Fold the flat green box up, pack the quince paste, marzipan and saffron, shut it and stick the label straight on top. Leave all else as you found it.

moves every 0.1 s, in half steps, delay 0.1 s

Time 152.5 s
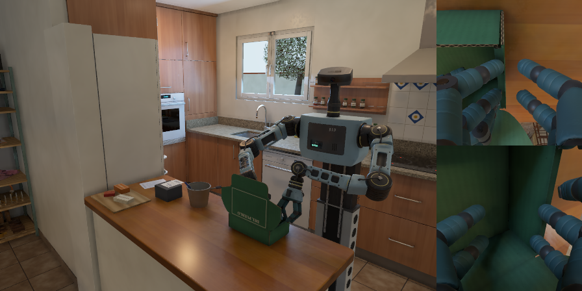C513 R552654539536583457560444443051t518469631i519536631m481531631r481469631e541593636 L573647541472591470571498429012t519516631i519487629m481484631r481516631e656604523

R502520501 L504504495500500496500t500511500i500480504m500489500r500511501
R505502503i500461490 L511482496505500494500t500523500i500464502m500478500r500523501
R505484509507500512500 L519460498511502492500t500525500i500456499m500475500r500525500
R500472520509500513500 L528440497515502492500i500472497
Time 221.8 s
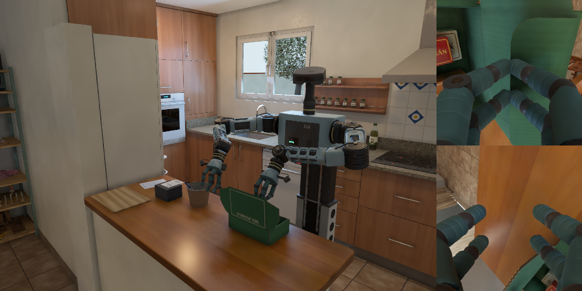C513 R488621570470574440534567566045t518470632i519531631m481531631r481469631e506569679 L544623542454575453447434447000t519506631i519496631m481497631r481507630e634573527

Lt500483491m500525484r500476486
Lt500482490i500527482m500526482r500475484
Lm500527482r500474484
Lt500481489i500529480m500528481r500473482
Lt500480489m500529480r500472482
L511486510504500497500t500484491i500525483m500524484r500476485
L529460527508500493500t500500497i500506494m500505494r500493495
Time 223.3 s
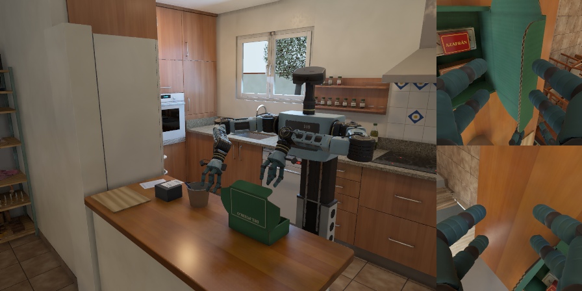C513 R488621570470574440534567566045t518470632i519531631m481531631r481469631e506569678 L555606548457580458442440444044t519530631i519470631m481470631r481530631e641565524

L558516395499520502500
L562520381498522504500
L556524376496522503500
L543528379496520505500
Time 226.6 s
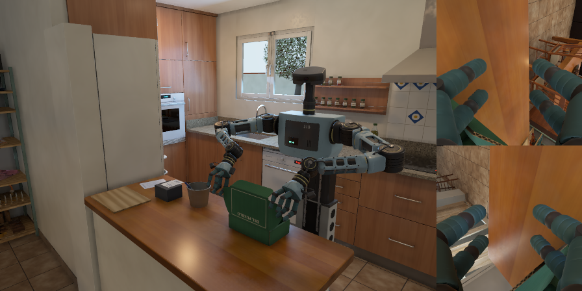C513 R498622568458566438536575555045t518470632i519531631m481532631r481469631e507573676 L557622509438566458445425464044t519530631i519470631m481469631r481531631e667574524

R553500481520474485500 L485502551512526479500
R549502475525472485500 L477502549514528475500
R550502473525478485500m500498500 L475502550514522475500
R548500474523486489500 L475500550513514477500m500502500e440484496
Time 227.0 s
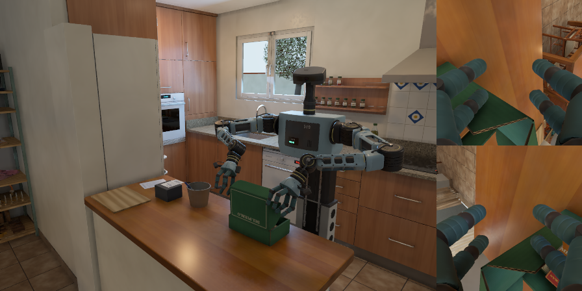C513 R505622566469573440534568565045t518470632i519531631m481532631r481469631e507572673 L555622515440573468435432467044t519530631i519470631m481469631r481531631e664573523

R537500482515494492500 L482500538508506484500
R522498490509498495500 Lm500502499
Rm500497500r500501500 Lm500503499
R505498503
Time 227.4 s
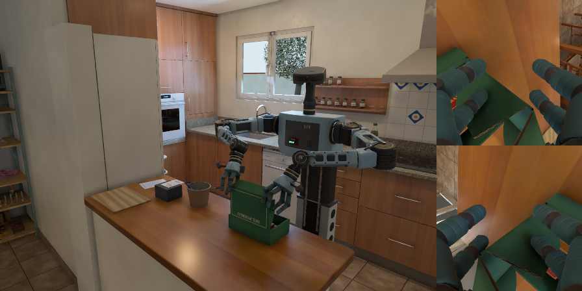C513 R511623562476580446532559574045t518470632i519531631m481532631r481469631e507570667 L552623521446580475426440468044t519530631i519470631m481468631r481531631e657571523

hold
Rm500496500
Lm500504500
R505502504495500502500m500496499 L505500504500498504500
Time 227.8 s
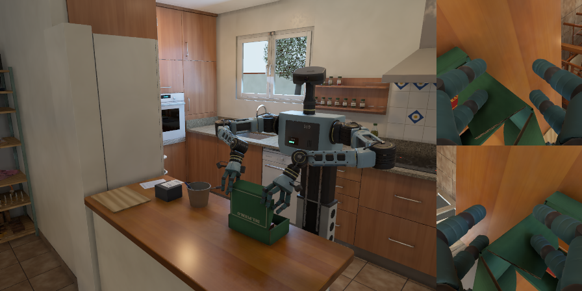C513 R511623562476581446533559574045t518470632i519531631m481532631r481469631e507570666 L552623522446581476426441468044t519530631i519470631m481468631r481531631e657571523

R511508510486496507500 L517506515497494512500
R519516520475494511500 L529512522493492521500
R528522531467496513500 L538520531486494531500
R533528538462498515500 L540526536483496536500
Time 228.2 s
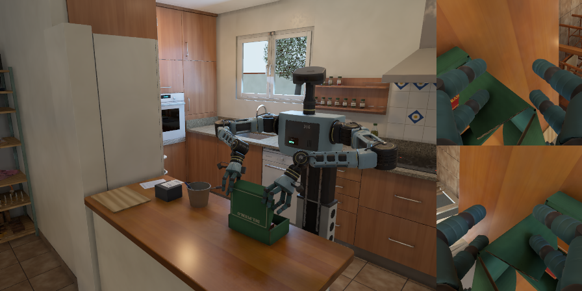C513 R512624563474576440529565570045t518470632i519531631m481530631r481469631e507572671 L554624523442577472430436468044t519530631i519470631m481472631r481531631e662573523

R534532540463498514500r500501499 L541532539483498536500
R535534538467498513500 L540534538487500533500m500499500
R534538536475498511500m500501500 L535538538490500526500m500498500
R533540533483498508500m500502501 L532540535493502519500
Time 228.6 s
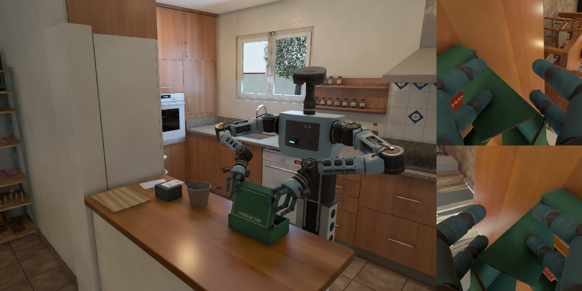C513 R517628569470562427523579557045t518470632i519531631m481527630r481469631e508579680 L560628528430562465444422474044t519530631i519470631m481473631r481531631e670579525

R529544529 L527544532m500497500
R524546524496494500500m500503501 L524546524498506504500m500497500
R517546521504486497500 L520546518502514496500m500497500
R508542517509476495500r500502500 L515542509504524491500
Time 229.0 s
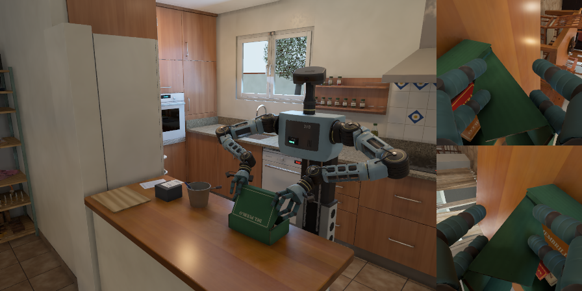C513 R521634573469557424521582553045t518470632i519531631m481529631r481469631e509583683 L563634533426557465448418476044t519530631i519470631m481471631r481531631e673582527

R503532512515468496500m500502500 L512532503504532486500m500498501
R498522508515468496500 L509520500505532485500r500499500
R497510505510476498500m500502500r500503500 L505510498502524490500
L504502500503514495500m500499500
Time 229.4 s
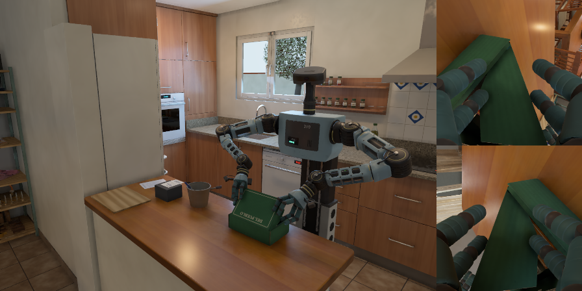C513 R522640575481562424514578561045t518470632i519531631m481530631r481468631e509581685 L565640534425562477440422482044t519530631i519470631m481469631r481531631e675580527

Rr500504500
Lm500501500
Rr500505500 Lr500498500
hold
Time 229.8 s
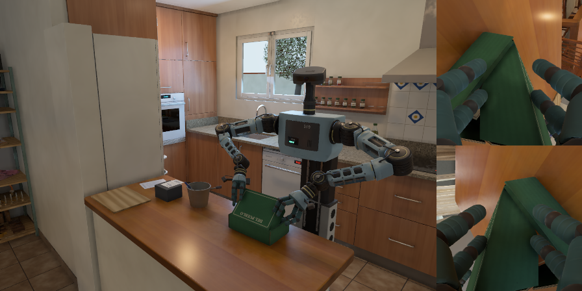C513 R522641575486564424511577563045t518470632i519531631m481531631r481468631e508579685 L565641534425564482438423485044t519530631i519470631m481469631r481532631e676578527

Rr500505500 Lr500497499
Rm500500501r500505500
hold
Rm500499500 L504500502
Rm500499500r500505499
Rr500506499 Lr500497500
Rm500499500
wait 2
Rm500498499 L511476492502492492500t500505500i500495500m500495500r500502500
L521454483505484485500r500503500
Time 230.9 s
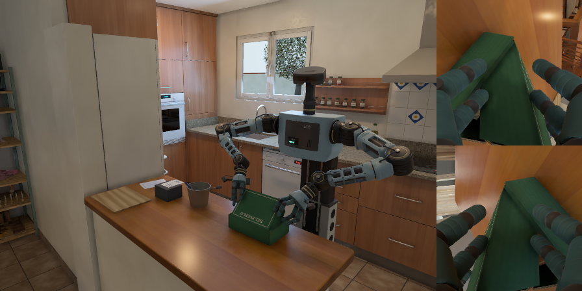C513 R522641575486564424511577563045t518470632i519531631m481532632r481469631e508579685 L566641534426564482438423485044t519530631i519470631m481469631r481531631e676578527

Rr500506499 L525440483507480479500i500495500r500504500
L524442491511480476500
Rm500498500 L519448507514480474500
L517450521519480469500
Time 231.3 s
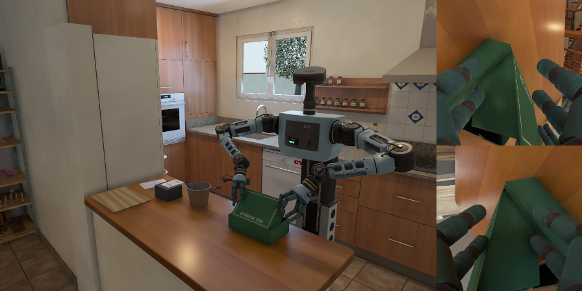C513 R522641575486564424511577563045t518470632i519531631m481531631r481469631e508579685 L569633531435572478432431475054t519535631i519465631m481465631r481534631e677573526

Rm500497500 L515452534521478465500r500501500
L515452538524476463500
L512454541524476463500
L507456541524476463500e429468487
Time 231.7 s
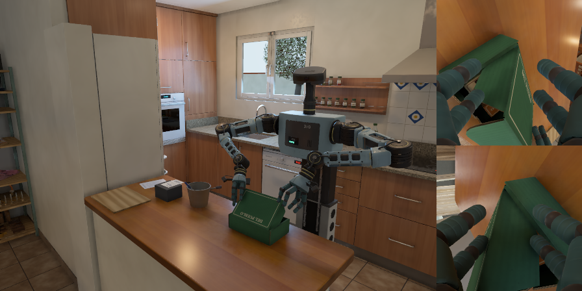C513 R522641575486564424511577563045t518470632i519531631m481531631r481469631e508579685 L572627534449583479426445462054t519535631i519465631m481464631r481535631e672570525

L495464544523478464500
L481474546521478465500
L459486556520476467500
Rr500506498 L440494562521476465500
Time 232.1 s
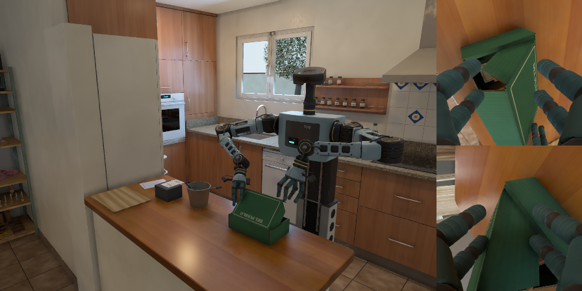C513 R522641575486564424511577563045t518470632i519531631m481530631r481469631e508579685 L571621542470594486423468445054t519535631i519465631m481464631r481535631e657565522

L426500569521474464500
L420504573521474464500
L427508567519478469500
L440512558514482475500
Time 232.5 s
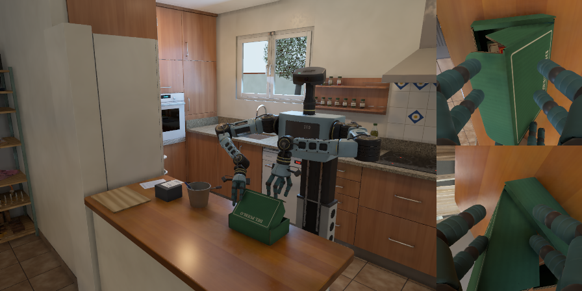C513 R522641575486564424511577563045t518470632i519531631m481530631r481469631e508579685 L560621552491599495428489432054t519535631i519465631m481464631r481535631e634565526

Rr500506499 L455526545509488485500
Rm500499500 L469540534
Rr500506500 L486548525
L500548518
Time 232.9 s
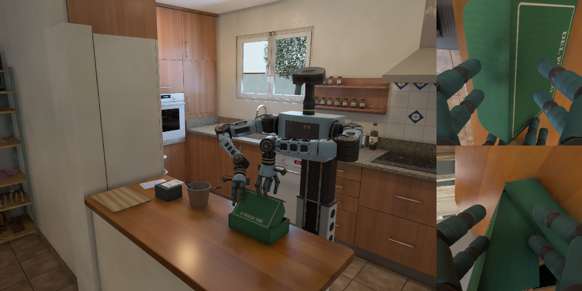C513 R521641575486564424512577563045t518470632i519531631m481530631r481470630e508579685 L553625558500600499432500427054t519535631i519465631m481464631r481535631e625567530

L506534511
hold
Rm500500499
hold
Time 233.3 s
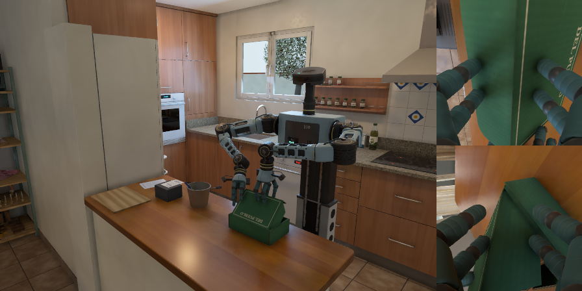C513 R522641575486564424511577563045t518470632i519531631m481530631r481471631e508579686 L553631561500600500432500427054t519535631i519465631m481464631r481535631e623570531

Rr500503500
hold
Rt500506500i500495501m500496501r500502500 L504502502499500502500i500505500r500495500
Ri500495500r500501500 L507510503491500509500e506494496
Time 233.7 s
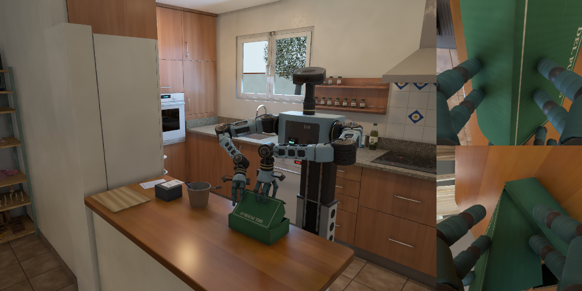C513 R522641575486564424511577563045t518470632i519531631m481530630r481472631e508579685 L553631561500600500432500427054t519535631i519464631m481464631r481535631e623570531

Ri500495500r500500499 L510520507482500516500i500501500r500499500
Ri500499500m500498500r500501500 L511528510473500525500t500493499i500508499m500510499r500492499
R501494503503502499500t500505499i500493499m500493499r500508499 L513532510468500531500
R489472510510508498500t500509497i500487497m500487497r500514497 L511534510464500534500i500509499r500492499
